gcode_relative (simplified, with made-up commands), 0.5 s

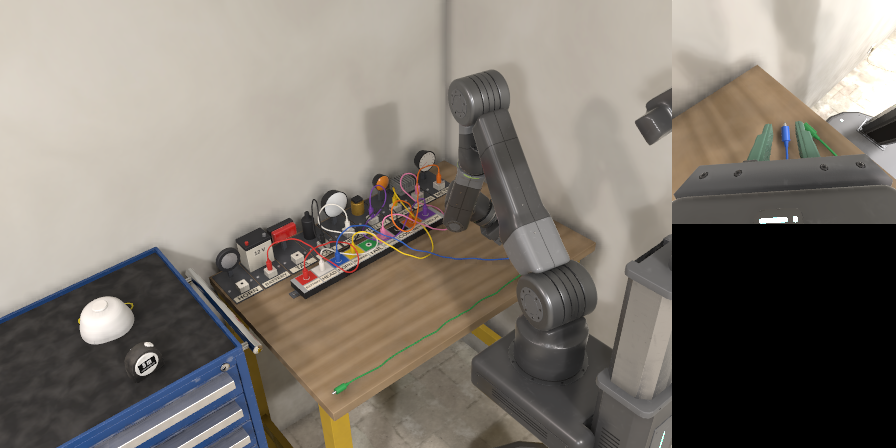R 366 -263 61, -46 -56 -69, -77 63 1, 32. Base. Camera -547 873 1205, 68 -42 -59, -58 -81 -9

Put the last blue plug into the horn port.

G91 G1 X-2.1 Y-1.4 Z-8.2 A-0.4 B0.2 C0.3 S31.7
